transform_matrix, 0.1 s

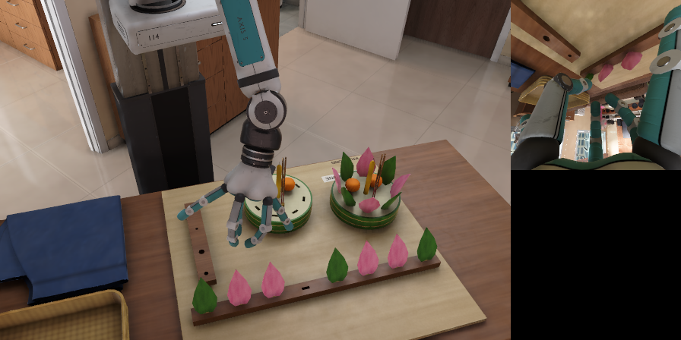R 687 -69 157, 30 -39 -87, 90 -18 39, 31, tips 0 -23 146, 113 -37 129, 14 20 147, -14 19 147, -113 -37 129. Base. Camera 1191 -288 818, -67 34 -67, 46 89 -1
matrix: 0.312 0.902 0.298 0.687 0.902 -0.183 -0.390 -0.069 -0.297 0.391 -0.871 0.157; gripper: 0.031; thumb: 0.000 -0.023 0.146; index: 0.113 -0.037 0.129; middle: 0.014 0.020 0.147; ring: -0.014 0.019 0.147; little: -0.113 -0.037 0.129
base: 0.000 0.000 0.000

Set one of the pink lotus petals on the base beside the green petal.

matrix: 0.331 0.894 0.303 0.709 0.875 -0.171 -0.453 -0.086 -0.353 0.415 -0.839 0.130; thumb: 0.000 -0.023 0.147; index: 0.112 -0.036 0.130
